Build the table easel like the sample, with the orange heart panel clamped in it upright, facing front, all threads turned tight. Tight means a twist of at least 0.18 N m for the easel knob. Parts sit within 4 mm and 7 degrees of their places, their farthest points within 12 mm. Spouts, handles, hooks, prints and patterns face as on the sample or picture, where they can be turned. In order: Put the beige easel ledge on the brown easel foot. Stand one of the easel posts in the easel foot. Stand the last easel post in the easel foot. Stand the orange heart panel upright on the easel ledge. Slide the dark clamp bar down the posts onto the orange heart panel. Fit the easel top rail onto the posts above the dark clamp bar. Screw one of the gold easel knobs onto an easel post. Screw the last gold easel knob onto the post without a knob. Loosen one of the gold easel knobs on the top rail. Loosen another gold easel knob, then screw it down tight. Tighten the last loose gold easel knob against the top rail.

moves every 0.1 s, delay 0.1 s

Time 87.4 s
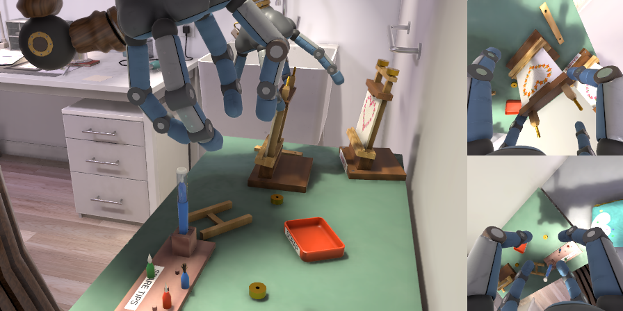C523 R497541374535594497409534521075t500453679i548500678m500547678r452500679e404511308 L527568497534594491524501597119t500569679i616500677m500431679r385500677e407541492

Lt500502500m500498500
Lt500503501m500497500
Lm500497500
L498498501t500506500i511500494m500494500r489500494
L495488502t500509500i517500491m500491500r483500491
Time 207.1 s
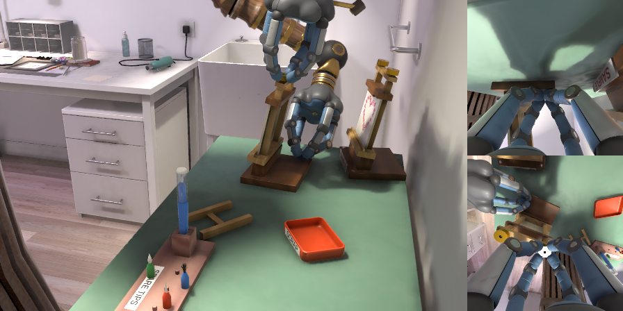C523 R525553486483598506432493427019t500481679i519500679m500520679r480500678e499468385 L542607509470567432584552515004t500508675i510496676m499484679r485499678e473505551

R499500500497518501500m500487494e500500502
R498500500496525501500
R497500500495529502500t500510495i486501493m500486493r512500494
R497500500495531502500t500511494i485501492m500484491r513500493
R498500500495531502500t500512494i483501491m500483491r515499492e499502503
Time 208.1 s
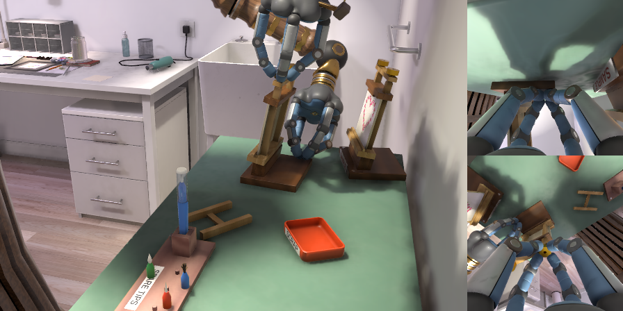C523 R524553486484599506403483517018t500481679i519499679m500519679r480500678e497472385 L542607509470567432584552515004t500508675i510496676m499484679r485499678e473505551

R498500500495530502500
R498500500495531502500
R499500500495531502500e498504502
R499500499495531502500
R499500499495531502500
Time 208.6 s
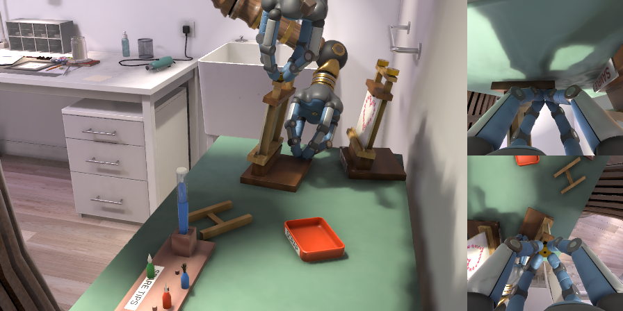C523 R524553487484599506430484570018t500481679i519499679m500519679r480500678e497474386 L542607509470567432584552515004t500508675i510496676m499484679r485499678e473505551

R499500499496531502500e498505502
R499500500496530502500
R499500499495530502500
R499500499495531502500e499503504
R499500500495531502500
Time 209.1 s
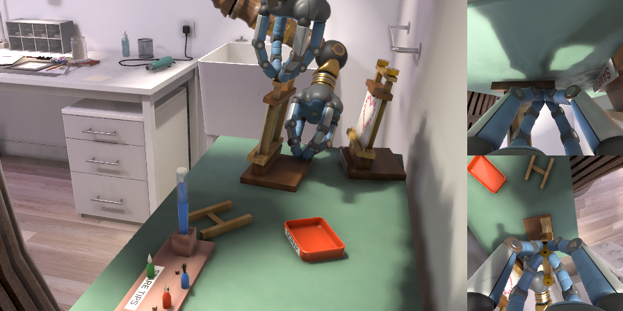C523 R524553486484599506488492599018t500481679i519499679m501519679r480501678e495477386 L542607509470567432584552515005t500508675i510496676m499484679r485499678e473505551

R499500500496524502500
R499500499498511501500i483503491m497483491r514497493
R499500499500503500500
hold
hold
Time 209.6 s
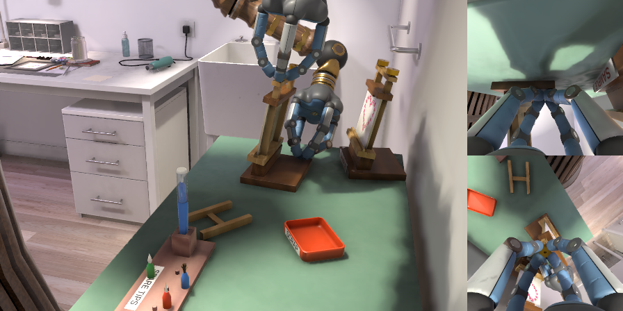C523 R524553487484598506516496599018t500481679i519499679m501519679r481501678e495478386 L542607509470567432584552515004t500508675i510496676m499484679r485499678e473505551

R499500499497519501500e496509504
R499500499494539502500
R498500500493547503500i483505491m496483491r513496493
R499500499492547503500e495509505
R499500499494534502500
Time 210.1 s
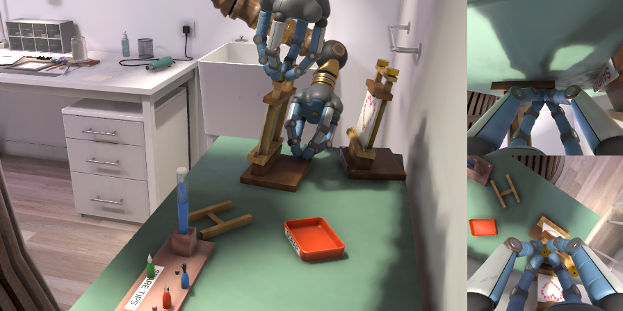C523 R524553487484598507565506575018t500481679i519498679m503519679r481502678e492483387 L542607509470567432584552515005t500508675i510496676m499484679r485499678e473505551

R499500500498515501500i483507491m494483491r513493493
hold
R499500499m492483490r512492493
hold
R499500499498513501500i483509490m491483490r512491493
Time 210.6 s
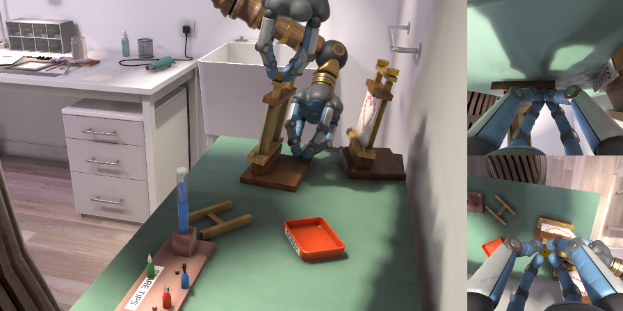C523 R524553486484598507580509560018t500481679i519497679m503519679r481502678e491484387 L542607509470567432584552515005t500508675i510496676m499484679r485499678e473505551

R499500499495531502500e498504504
R499500499493541502500
R499500500493543503500t501512494i483510491m490483491r512490494
R499500499495531502500
Rt501512493i482512490m488483490
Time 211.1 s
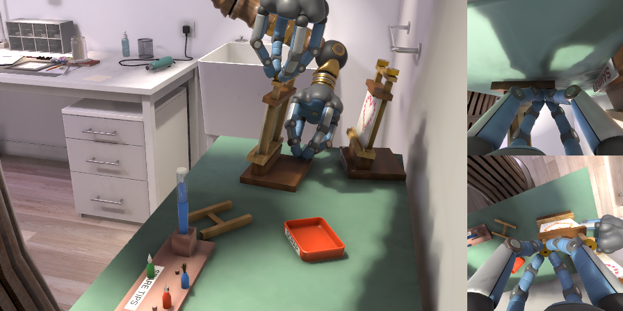C523 R524553487484598507598516510018t500481679i519497679m504519679r482502678e489488388 L542607509470567432584552515005t500508675i510496676m499484679r485499678e473505551

Rt501512493m487483491r512489493
Rt501512493
R500500500500502500500t501512494
R499500500499509500500t502512493
R498500500497517501500t502512493m487483490e499501503
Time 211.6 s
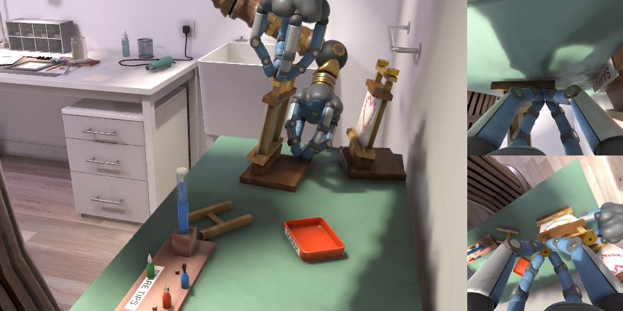C523 R523553487484598507599516495018t500481679i519497679m505519679r482503678e488489388 L542607509470567432584552515005t500508675i510496676m499484679r485499678e473505551

R498500500497516501500t502512493
Rt502512494
Rt502512494
R499500499t502512494
Rt502511494i483506491m493483491r511494494
Rt501505498i492504497m496493497r505496498
Rt500499500i500501500m499500500r499500500
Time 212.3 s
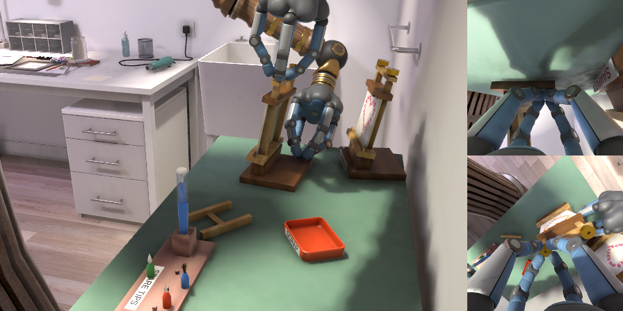C523 R523553487484599506597517483018t500481679i520496679m506519679r482504678e488489388 L542607509470567432584552514005t500508675i510496676m499484679r485499678e473505551

Rt500499500i501501500m499501500
Rt500498500i501501500m498502500r498499500
Rt500498500i502502500m498502500r497498500
Rt500496500i504502500m498504500r496498500
Rt500490499i511503499m496511499r488496500
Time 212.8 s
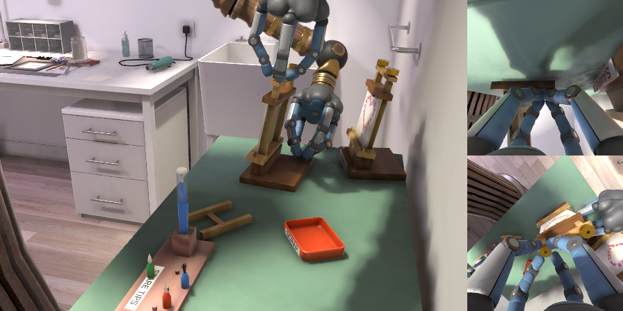C523 R523553487484599506597517481025t500477679i522496679m505522679r479504678e488489388 L542607509470567432584552514005t500508675i510496676m499484679r485499678e473505551

Rt500490500i511503500m496511500r487497501
Rt500493500m496508500r491498501
Ri504502500
hold
Rr500499500
R500496499
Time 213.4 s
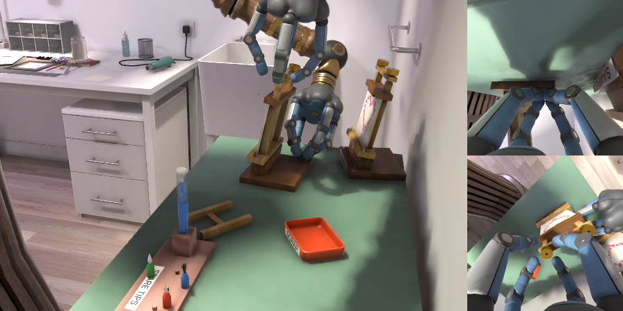C523 R523553487484599506597517481045t500468679i533500679m501533679r467501678e488489388 L542607509470567432584552514005t500508675i510496676m499484679r485499678e473505551

R501490499
R501485498
R502482498
R502484498
R501489499
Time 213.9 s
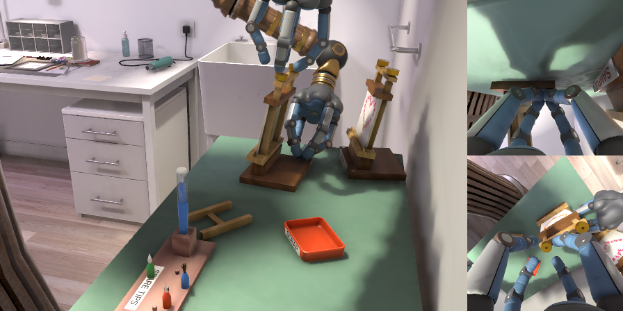C523 R524547486484599507597517481045t500467679i533500679m501533679r467500678e489487388 L542607509470567432584552514005t500508675i510496676m499484679r485499678e473505551

R500494499
hold
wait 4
R499500500
hold
hold
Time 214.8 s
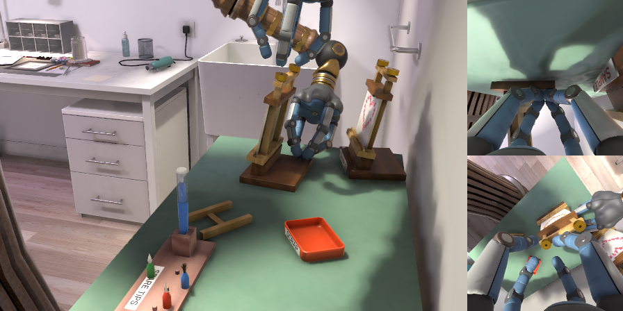C523 R525545486484599506597517481045t500467679i533500679m501533679r467500678e490486388 L542607509470567432584552514005t500508675i510496676m499484679r485499678e473505551

R503501508t500501500i499500500m499499500
R508503518r501500500e505489521
R512504527m500499500e506485532
R515504532i499500500e504484539
R513505530e501485538
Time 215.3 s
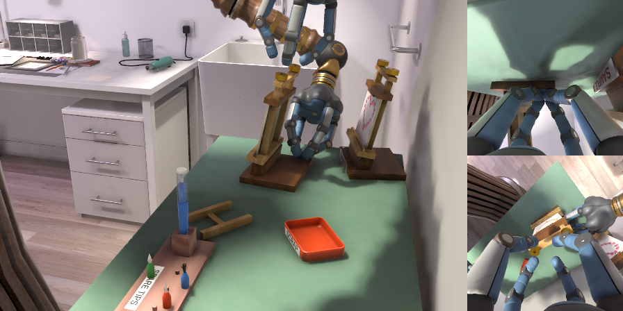C523 R529546496483598506597517481044t500468679i532500679m500532679r468500678e492483397 L542607509470567432584552515005t500508675i510496676m499484679r485499678e473505551

R511503525
R507502516
R504501509
R502500503
hold
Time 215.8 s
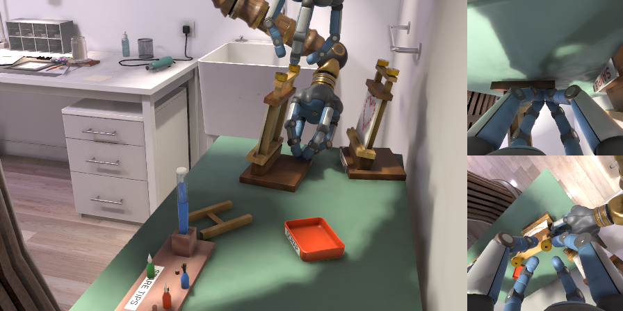C523 R534548506484598506597517481044t500468679i532500679m500532679r468500678e491477412 L542607509470567432584552514005t500508675i510496676m499484679r485499678e473505551

R499499499
hold
R499500499501497500500
R499500499503481499500
R499499499506463497500
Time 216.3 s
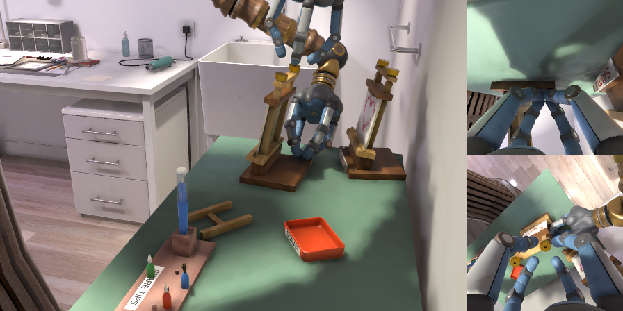C523 R534548506484598507598517487044t500468679i532500679m500532679r468500678e491477412 L542607509470567432584552514005t500508675i510496676m499484679r485499678e473505551

R499499499508455497500e504492501
R499499499508454497500
R500499499507455497500
R499499499507455497500
R498499499508454497500e503493502
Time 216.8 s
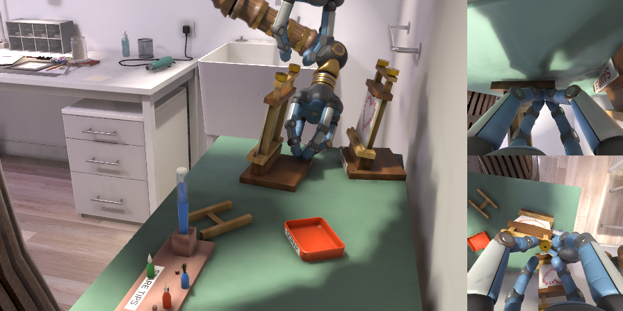C523 R534548506484598506574508566044t500468679i532500679m500532679r468500678e493474411 L542607509470567432584552514005t500508675i510496676m499484679r485499678e473505551

R498499499508454496500
R500499499507454496500
R499499499507455497500e502493504
R499499499507455497500
R499499499508454497500
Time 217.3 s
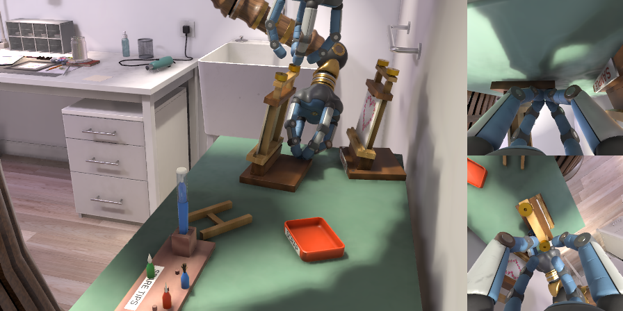C523 R534548506484599506496493600044t500468679i532500679m500532679r468500678e494471410 L542607509470567432584552514005t500508675i510496676m499484679r485499678e473505551

R499500499508454497500
R499500499507455497500e501493504
R499499499507455496500
R499498499508454496500
R499500499508454497500e501495503
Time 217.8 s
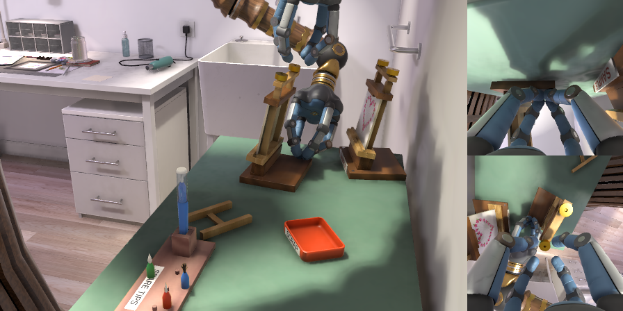C523 R534548506484599507421484559044t500468679i532500679m500532679r468500678e495469410 L542607509470567432584552514004t500508675i510496676m499484679r485499678e473505551

R499499499507454497500
R499499499507455497500
R499499499508455497500
R499499499508454497500e501495502
R499499499508454496500
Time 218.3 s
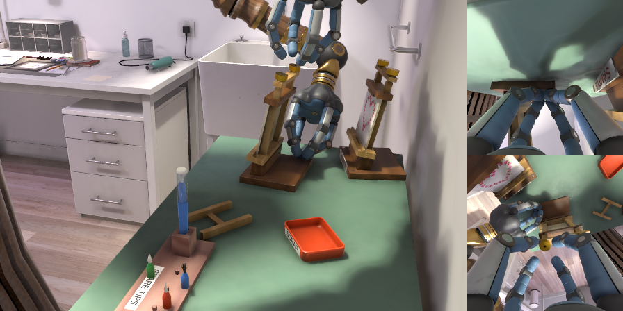C523 R534548506484598507407487465044t500468679i532500679m500532679r468500678e496467410 L542607509470567432584552514005t500508675i510496676m499484679r485499678e473505551

R499499499507457496500
R498502499504472498500
R498504499
R498508499501499500500
R498510500
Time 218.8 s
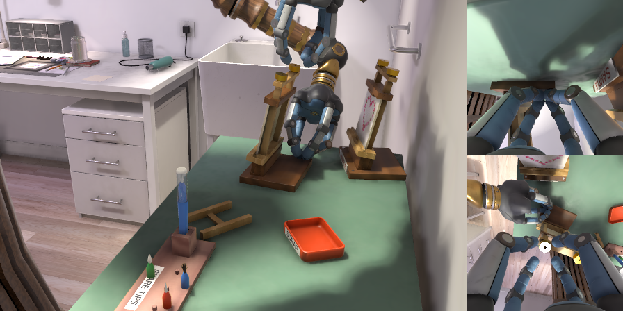C523 R534550506484599506430493429044t500468679i532500679m500532679r468500678e496467410 L542607509470567432584552514005t500508675i510496676m499484679r485499678e473505551

R498509500
R498506500t500503500i498500500m500498500r501500500
R498503499t500505500i495500500m500495500r504500500
R499501499t500505500
Rt500505500i495500500m500495500r504500500
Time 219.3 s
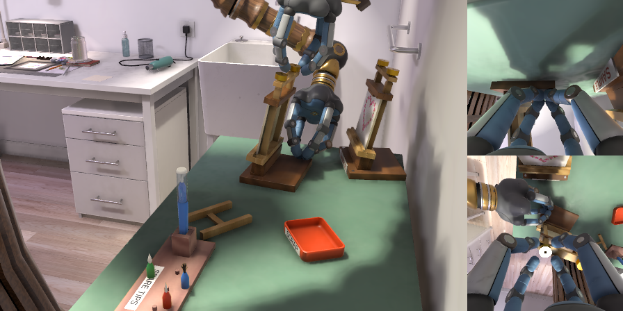C523 R533554507484598507429494430036t500473679i528500679m500528679r471500679e495469411 L542607509470567432584552514005t500508675i510496676m499484679r485499678e473505551

Rt500505500i495500500m500495500r504500500
Rt500505500i495500500m500495500r504500500
Rt500505500i495500500m500495500r504500500
Rt500505500i495500500m500495500r504500500
Rt500506500i495500500m500495500r504500500
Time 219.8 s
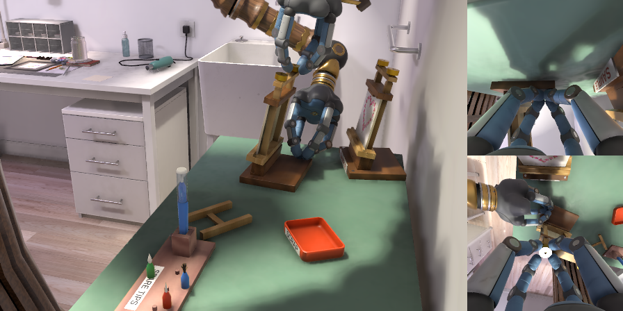C523 R533554507484598507429494430022t500480679i522500679m500522679r476500679e495469411 L542607509470567432584552514005t500508675i510496676m499484679r485499678e473505551

Rt500500499i494500499m500499499r505500500
Ri500500499r505500500
Rt500502499i498500499m500497499r501500500
R499500499499506500500t500508498i492500496m500491497r505500497e500497505
R499500499497514501500t500511496i486500493m500486494r510500494
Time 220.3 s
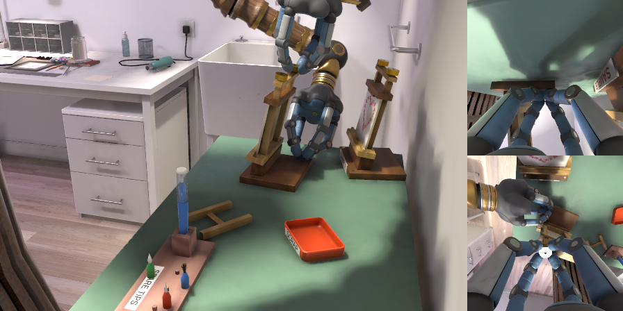C523 R533554507484599507427493432020t500481680i520500679m500521680r480500679e495469411 L542607509470567432584552514005t500508675i510496676m499484679r485499678e473505551

R498500499496527502500t500510495i486500493m500485493r511500494
R497499499494538503500t500510495i485500493m500484492r512499494
R498499499493544503500t500511494i484501492m499483491r513499493
R498500499493545503500t500513493i482501491m499481490r514499492
R498499499493545503500m499481489r515499492
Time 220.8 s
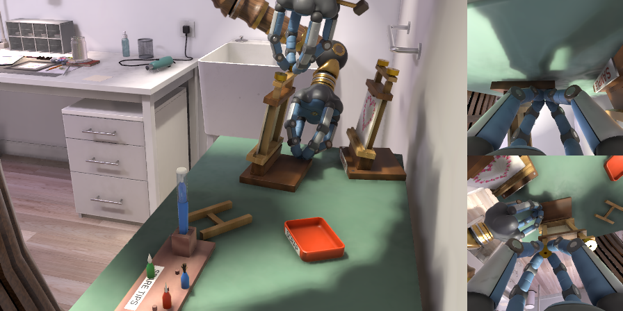C523 R533554507484598507402485488019t500482679i519500679m500520680r480500678e495471411 L542607509470567432584552514005t500508675i510496676m499484679r485499678e473505551

R498499500492545503500
R497500500492545503500
R497499500493545503500e499502503
R498499499493545503500
R498499500493546503500
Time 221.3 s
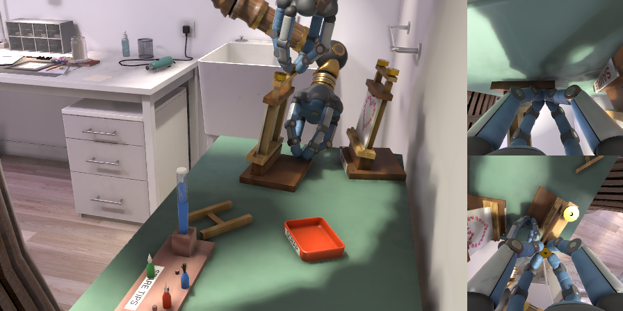C523 R532554507484599506429484568018t500482679i519500679m500520679r480500678e493474411 L542607509470567432584552514005t500508675i510496676m499484679r485499678e473505551

R497499500493547503500
R497499500493547503500e498503505
R498500500493547503500
R498500500493547504500
R498499499493547504500e498503506
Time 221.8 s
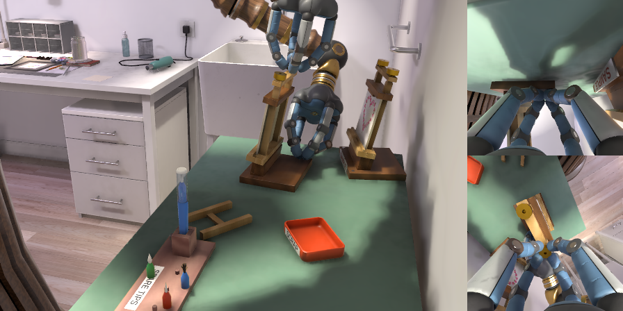C523 R532553507484599507510495599018t500482679i518500679m500520679r480500678e492476411 L542607509470567432584552514005t500508675i510496676m499484679r485499678e473505551

R498500499492547503500
R499500499492547503500
R499500499493547503500i484502491r514499493
R498500499493547503500e498503504
R498500499492548503500
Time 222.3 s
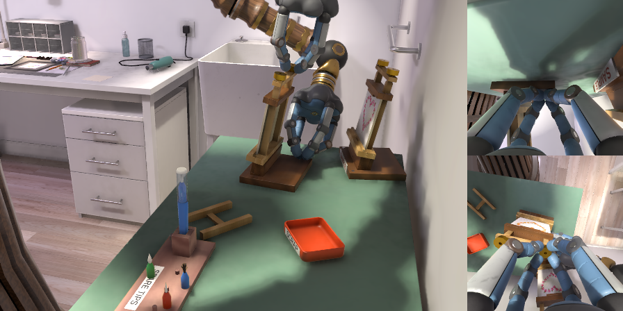C523 R532553507484598507588511546018t500483679i519499679m501520679r481502678e490480412 L542607509470567432584552514005t500508675i510496676m499484679r485499678e473505551

R499500500492548503500
R499500500493547503500t500510494i487504493m495485492r509496495
R498500500493547503500t500511494i485506492m493483491r510494495
R499500499494539503500t500513493i482508490m490481489r511492494e498501505
R499500499496520501500i482509490r511491494
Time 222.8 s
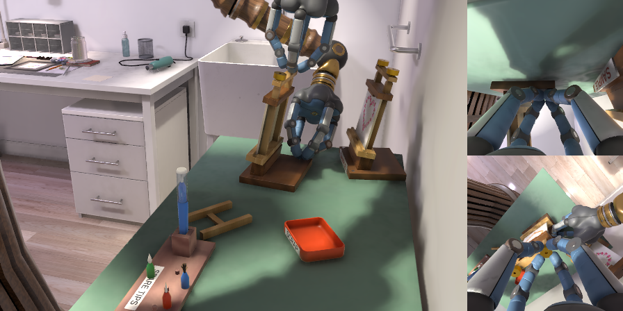C523 R532554507484598507593518468018t500483679i519497679m505520679r482504678e488483413 L542607509470567432584552514005t500508675i510496676m499484679r485499678e473505551

R499500499499506500500m489480489
Ri483510490r511490493
hold
R499500499498510501500i483511491m489480489r512490494
R499500500495529502500e495505510
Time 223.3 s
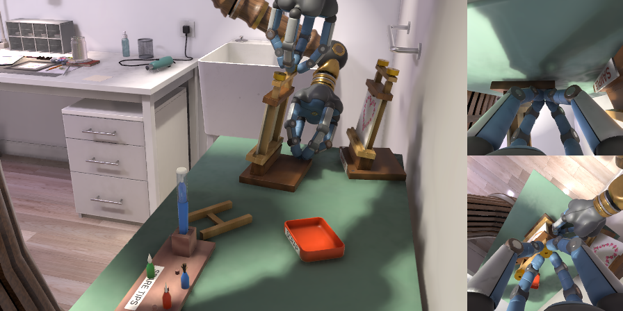C523 R532554507484598507589517457018t500483679i519497679m504520679r482503677e488483413 L542607509470567432584552514005t500508675i510496676m499484679r485500678e473505551

R499500500494538502500m488480489r512490494
R499500499496525502500
hold
R499500499499502500500
hold
